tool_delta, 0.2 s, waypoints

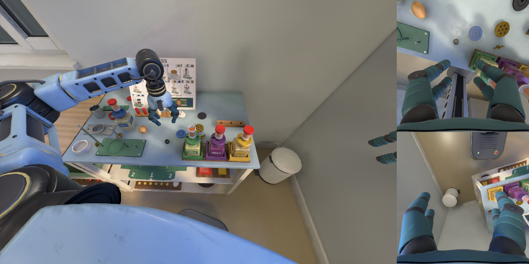R 407 221 97, 0 100 0, -95 0 31, 112, tips 19 -66 131, 19 66 131, -19 66 131, -19 -66 131. L -138 410 366, -1 100 0, 97 1 25, 43, tips 19 30 131, 19 -30 131, -19 -30 131, -19 29 131. Base. Head 18 54. Camera 632, 0 81 59, 100 0 0

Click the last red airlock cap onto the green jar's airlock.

R502503498500500500500t500500500i500500500m500500500r500500500 L500497500500500500501t500500500i500500500m500500500r500499500 B486523478
